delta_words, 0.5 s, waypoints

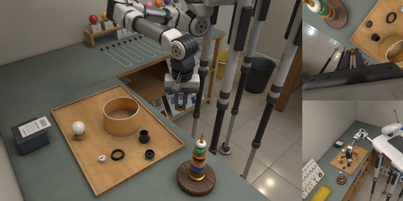R 90 528 644, 0 100 0, -100 0 9, 16. Base. Camera 762, -2 61 79, 100 3 0

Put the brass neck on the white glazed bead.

R right 54 up 39 near 124 tipaway 0 close 6 B500500500
